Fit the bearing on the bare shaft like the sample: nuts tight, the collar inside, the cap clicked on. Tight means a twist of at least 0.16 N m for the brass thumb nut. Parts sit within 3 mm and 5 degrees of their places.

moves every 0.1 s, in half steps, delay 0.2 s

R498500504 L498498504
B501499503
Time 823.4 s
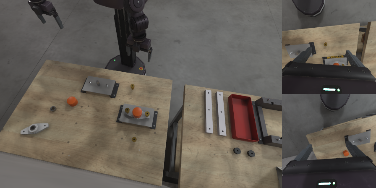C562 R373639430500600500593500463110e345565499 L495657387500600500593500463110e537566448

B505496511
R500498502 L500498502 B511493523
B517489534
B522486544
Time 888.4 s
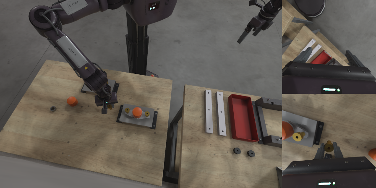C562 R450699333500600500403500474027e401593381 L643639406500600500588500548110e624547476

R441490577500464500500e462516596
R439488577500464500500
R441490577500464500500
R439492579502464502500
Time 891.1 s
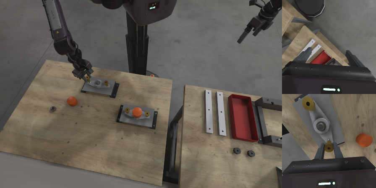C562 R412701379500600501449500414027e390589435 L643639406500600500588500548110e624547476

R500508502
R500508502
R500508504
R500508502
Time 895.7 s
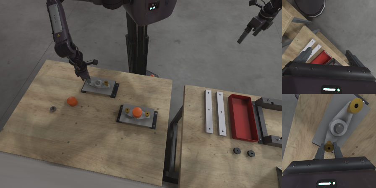C562 R412704379500600501546500411027e391596438 L643639406500600500588500548110e624547476

R500498502500394498500
R498498502500392498500e495476478
R500498500500392500500
R500500502500394500500e497476474
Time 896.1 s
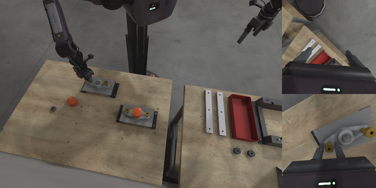C562 R412704379500600501596500471035e390590434 L643639406500600500588500548110e624548476

R500500502500394498500
R498498502500394498500e499478480
R500498502500392498500
R500498502500392498500e501482476
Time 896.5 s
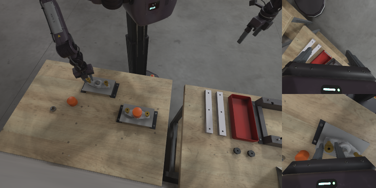C562 R412704379500600502586499551035e390584429 L643639406500600500588500548110e624547476

R500498502500394500500
R500498502498394498500
R500500502500394498500e501482480
R500500502500394498500
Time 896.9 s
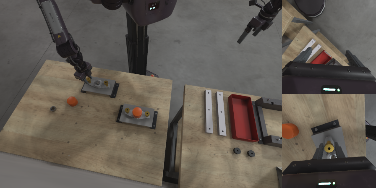C562 R412704379500600502530498595035e390581425 L643639406500600500588500548110e624548476

R500498502500392498500e503484480
R500498502500392498500
R500498504500394498500e503486482
R500500502498394498500
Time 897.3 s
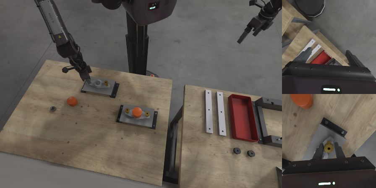C562 R412704379500600502441499581035e391575419 L643639406500600500588500548110e624548476

R500500502498392498500e503488484
R500498502500394500500
R500498502500394500500
R500500502500392498500e505488482
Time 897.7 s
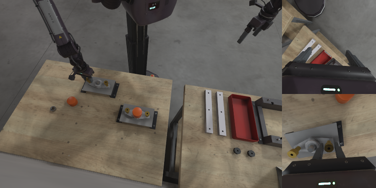C562 R412704379500600501401500511035e392572415 L643639406500600500588500548110e624547476

R500500502500392498500
R498498502500394498500e503490488
R498498502500400498481
R498498502500430498500
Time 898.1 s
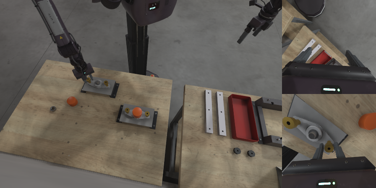C562 R412704379500600501425501434035e393570411 L643639406500600500588500548110e624547476

R500498504500470500500
R500500502500530502500
R500500502500584502500e493512516
R500500502500606500500
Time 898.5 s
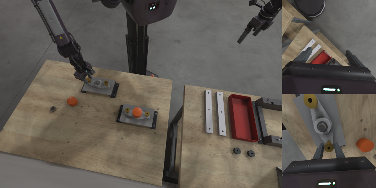C562 R412704379500600501455501411027e393569410 L643639406500600500588500548110e624547476

R500500502500606502500
R500500502500606502500e495512514
R500500502498608502500
R500500502500608502500e495516516
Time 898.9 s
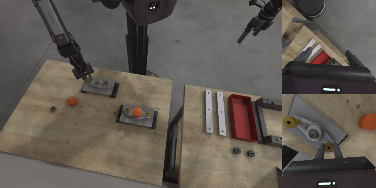C562 R412704379500600502405501469027e392571414 L643639406500600500588500548110e624547476

R498500502500606502500
R498500502500606504500e495516518
R498500502500608504500
R498498502500606504500
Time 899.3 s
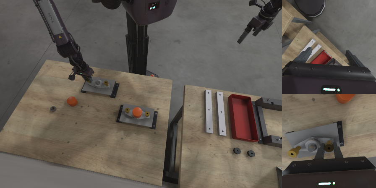C562 R412704379501600501413500549027e391575418 L643639406500600500588500548110e624547476

R498498502500606504500e497520514
R498498502500608504500
R498498504502608502500e497522516
R498498504502606502500
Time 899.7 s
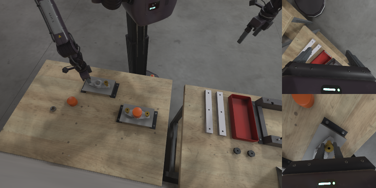C562 R412704379500600501477499597027e390578423 L643639406500600500588500548110e624547476

R498498504502606502500e497524518
R498498504502606502500
R498498504502606502500e499522516
R498498504502608502500
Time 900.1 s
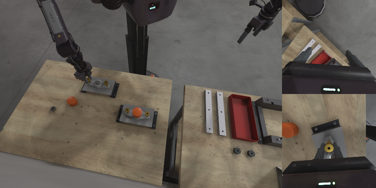C562 R412704379500600501556499583027e390583428 L643639406500600500588500548110e624547476

R498498504500608502500e501526516
R500498504500606502500
R500498504500606502500e501528518
R500498504500608502500
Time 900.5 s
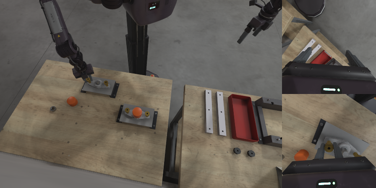C562 R412704379500600501599499514027e390588432 L643639406500600500588500548110e624548476

R500498504500608502500e503530520
R500498504500606502500
R500498504500598502500e507530514
R500498504502560502500
